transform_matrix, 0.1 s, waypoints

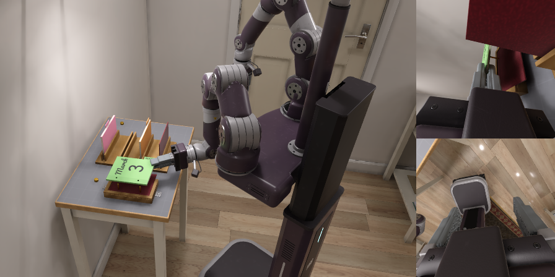R 350 -221 217, 0 0 -100, 0 -100 0, 94. L 382 234 90, 50 86 -10, 1 -12 -99, 6. Base. Camera -404 932 1018, 49 -63 -61, -76 -65 5
right matrix: 1.000 0.001 -0.001 0.350 0.001 -1.000 0.001 -0.221 -0.001 -0.001 -1.000 0.217; gripper: 0.094
left matrix: 0.867 0.013 0.498 0.382 -0.493 -0.118 0.862 0.234 0.070 -0.993 -0.096 0.090; gripper: 0.006
base: 0.000 0.000 0.000

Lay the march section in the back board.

right matrix: 1.000 0.001 -0.001 0.350 0.001 -1.000 0.001 -0.220 -0.001 -0.001 -1.000 0.217
left matrix: 0.884 0.031 0.466 0.380 -0.464 -0.058 0.884 0.232 0.054 -0.998 -0.036 0.076; gripper: 0.000
